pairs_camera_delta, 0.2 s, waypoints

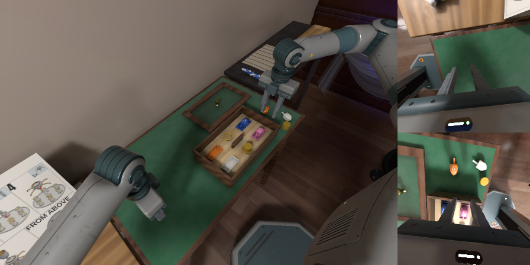R 295 -87 799, 6 62 78, 72 52 -46, 42. L -127 227 561, 7 62 78, -72 -51 47, 42. Base. Camera 702, -7 -62 -78

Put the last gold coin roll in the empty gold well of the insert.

R: position x=+94 y=+15 z=+18 rotation rx=-0.2 ry=+0.3 rz=-0.2 | L: position x=+0 y=+0 z=+0 rotation rx=-0.1 ry=+0.2 rz=-0.1 | base forward=+0 left=+0 turn_left=+0.0
